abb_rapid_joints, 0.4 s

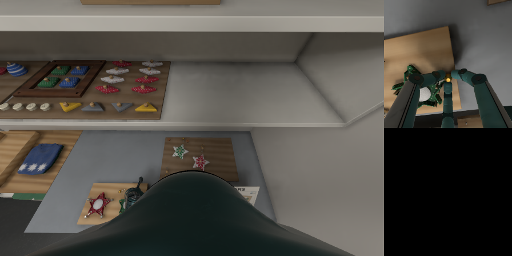R joints -78 -5 88 -24 -49 -141, 182 311 33, 0 1 -100, -65 -76 0, 16, tips 0 -15 152, 14 8 152, -15 9 152. Torso joints 838. Base. Camera 101 0 922, 56 0 -83, 1 -100 0
MoveAbsJ [-77.7,-4.8,88.0,-23.8,-48.9,-141.2], vmax, fine, tool0;
g_MoveTo 16.2;
Set_thumb [0.0,-15.5,152.3];
Set_index [14.1,8.1,152.2];
Set_middle [-15.1,8.7,152.0];
Set_torso [838.3];
Set_base [0.0,0.0,0.0];

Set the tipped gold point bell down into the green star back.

g_MoveTo 21.6;
Set_thumb [0.0,-18.5,152.3];
Set_index [16.6,9.7,152.2];
Set_middle [-15.8,9.7,152.0];
